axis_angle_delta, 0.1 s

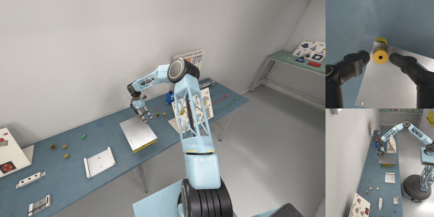R 835 36 125, 0 1 -100, -92 -39 0, 32, tips 0 -29 176, 30 125 157, 0 26 178, -30 125 157. Base. Camera 17 169 927, 67 -30 -68, -40 -92 0

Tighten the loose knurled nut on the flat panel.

position: -0.1 0.0 0.0; gripper: 3.2; thumb: 0.0 0.1 -0.1; index: 0.0 0.0 0.0; middle: 0.0 0.1 0.0; ring: 0.0 0.1 -0.1
base: 0.0 0.0 0.0
